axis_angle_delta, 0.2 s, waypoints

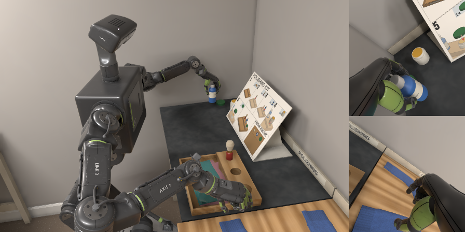R 474 -282 145, 26 1 -97, 96 9 26, 41, tips 15 8 124, 15 85 125, 7 44 74, -10 40 66, -21 39 59. L 385 630 111, 0 0 -100, -95 -31 0, 36, tips 15 -20 124, 21 -73 126, 4 -70 125, -13 -65 122, -28 -67 109. Base. Camera 396 -945 880, -14 85 -51, 99 12 -7

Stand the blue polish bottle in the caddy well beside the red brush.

right position: 0.0 0.0 0.0; rotation: 0.52 0.86 0.04 0.1; gripper: 4.1; thumb: -0.1 0.0 0.0; index: 0.0 0.0 0.0; middle: 0.0 0.0 -0.1; ring: 0.0 0.0 0.0; little: 0.0 0.0 0.0
left position: 2.2 -0.9 4.5; rotation: -0.01 0.01 -1.00 3.1; gripper: 2.1; thumb: 0.2 -1.9 -0.4; index: 0.0 1.5 -0.3; middle: 0.0 0.5 -0.2; ring: 0.0 0.0 0.0; little: 0.0 0.0 0.0
base: 0.0 0.0 0.0
